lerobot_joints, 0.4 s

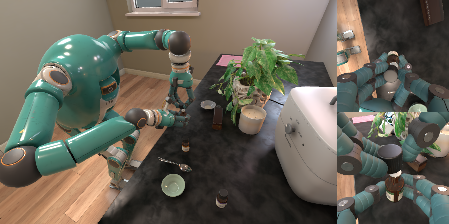R joints 69 79 -47 122 -105 25 -87, 543 -103 96, 47 73 -49, 84 -54 1, 19, tips 0 -16 144, 12 20 146, -12 21 146. L joints 126 18 -64 59 -92 102 48, 545 -105 162, 1 0 -100, 94 -35 1, 13, tips 0 15 145, 12 -15 146, -12 -16 146. Torso joints 347. Camera 675 -627 552, -27 74 -62, 96 28 -8
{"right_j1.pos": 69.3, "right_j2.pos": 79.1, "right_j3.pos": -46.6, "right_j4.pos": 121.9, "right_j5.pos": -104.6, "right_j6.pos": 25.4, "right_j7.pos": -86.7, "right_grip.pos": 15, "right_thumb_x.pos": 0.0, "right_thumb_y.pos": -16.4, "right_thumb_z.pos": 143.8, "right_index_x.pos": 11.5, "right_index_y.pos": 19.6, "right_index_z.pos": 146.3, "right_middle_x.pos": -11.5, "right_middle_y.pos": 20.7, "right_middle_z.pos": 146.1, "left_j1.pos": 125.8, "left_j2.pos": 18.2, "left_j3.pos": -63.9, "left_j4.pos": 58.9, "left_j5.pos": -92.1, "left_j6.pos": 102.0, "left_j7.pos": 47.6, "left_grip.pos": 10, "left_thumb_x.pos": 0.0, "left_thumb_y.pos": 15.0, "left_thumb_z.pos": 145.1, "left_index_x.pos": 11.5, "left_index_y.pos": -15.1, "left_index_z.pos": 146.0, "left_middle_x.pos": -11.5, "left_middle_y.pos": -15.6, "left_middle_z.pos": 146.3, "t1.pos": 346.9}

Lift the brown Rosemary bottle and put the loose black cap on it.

{"right_j1.pos": 69.3, "right_j2.pos": 79.1, "right_j3.pos": -46.5, "right_j4.pos": 122.0, "right_j5.pos": -104.7, "right_j6.pos": 25.5, "right_j7.pos": -86.6, "right_grip.pos": 4, "right_thumb_x.pos": 0.0, "right_thumb_y.pos": 12.4, "right_thumb_z.pos": 128.0, "right_index_x.pos": 11.5, "right_index_y.pos": -6.8, "right_index_z.pos": 134.8, "right_middle_x.pos": -11.5, "right_middle_y.pos": -7.2, "right_middle_z.pos": 133.6, "left_j1.pos": 126.6, "left_j2.pos": 16.3, "left_j3.pos": -64.6, "left_j4.pos": 54.3, "left_j5.pos": -91.9, "left_j6.pos": 103.0, "left_j7.pos": 45.2, "left_grip.pos": 0, "left_thumb_x.pos": 0.0, "left_thumb_y.pos": 7.0, "left_thumb_z.pos": 142.0, "left_index_x.pos": 11.5, "left_index_y.pos": -9.8, "left_index_z.pos": 144.1, "left_middle_x.pos": -11.5, "left_middle_y.pos": -9.3, "left_middle_z.pos": 144.2, "t1.pos": 346.9}
